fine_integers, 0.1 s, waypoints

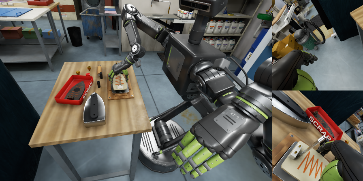R 397 -75 904, 3 -3 -100, 100 -2 3, 78, tips 15 1 125, 24 95 126, 6 94 125, -10 42 56, -22 42 51. L 270 480 1099, 1 0 -100, -97 -26 -1, 96, tips 15 12 123, 21 -106 124, 4 -106 125, -13 -107 122, -28 -104 102. Base. Camera 462 596 1406, -20 -73 -65, -98 20 6
39714,-7513,90374,22142,21776,2,7850,1537,67,12476,2394,9458,12591,643,9375,12531,-1050,4228,5580,-2200,4181,5052,26989,47959,109873,-24865,19113,-109,9600,1503,1199,12308,2111,-10567,12423,400,-10620,12530,-1255,-10690,12154,-2815,-10437,10222,0,0,0

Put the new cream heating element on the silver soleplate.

39707,-7517,89047,22220,21833,-32,6402,1718,3604,12159,2257,7715,12660,619,7512,12328,-981,4176,5624,-2121,4097,5092,27017,47964,109867,-24839,19097,-107,9600,1502,1196,12309,2111,-10564,12424,400,-10617,12530,-1256,-10692,12153,-2816,-10435,10223,24,-28,6
